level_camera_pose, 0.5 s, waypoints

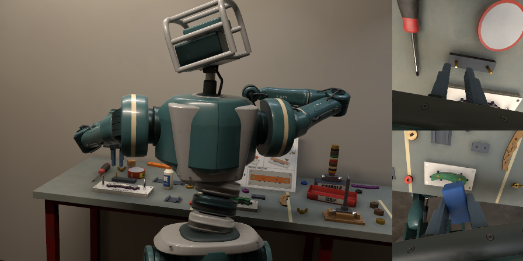R 205 361 1414, 0 100 1, 98 0 19, 30. L -317 511 1629, 1 100 0, 98 -1 -22, 24. Base. Camera 1388, 1 21 98, 100 -5 0
R551590604500600501598500519030 L421628657501600500598499478024 B500500500

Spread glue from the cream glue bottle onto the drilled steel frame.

R551590603500600501598500519021 L420632656500600500598500481024
